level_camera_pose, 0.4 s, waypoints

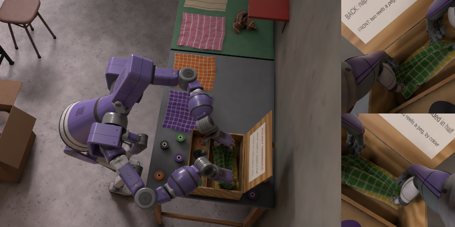R 239 1731 603, 0 100 0, 100 0 -7, 41, tips 15 19 124, 21 75 125, 4 75 125, -12 76 122. L 251 1731 771, 0 100 0, -99 0 17, 43, tips 15 -18 124, 21 -75 125, 4 -75 125, -13 -76 122. Base. Camera 2583, -1 87 49, 100 1 0
R560933401500600500600500493041t500500500i500500500m500500500r500500500 L563933443500600500401500517043t500500500i500500500m500500500r500500500 B500500500

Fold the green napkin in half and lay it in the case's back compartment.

R559941401500600500600500496042t500500501i500501500m500501500 L561941443500600500402500518042t500499500i500499500m499500500
